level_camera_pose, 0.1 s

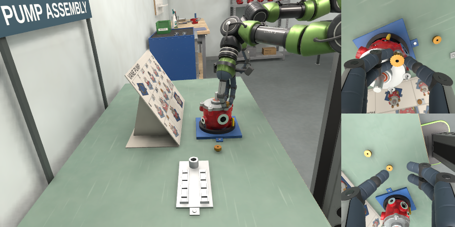R 260 308 1092, 0 100 0, 93 0 -36, 30, tips 0 -24 146, 12 23 147, -12 23 146. L 161 342 812, -1 100 1, -52 0 -86, 18, tips 0 18 145, 12 -16 146, -12 -16 146. Base. Camera 1319, -4 41 91, 100 9 0
R565577523500600500593500464030t500500500i500500500m500500500 L540585453499600501448500414018t500500500i500500500m500500500 B500500500

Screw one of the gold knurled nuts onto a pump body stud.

L540585453500600499428499431001t500494498i500504499m500504499
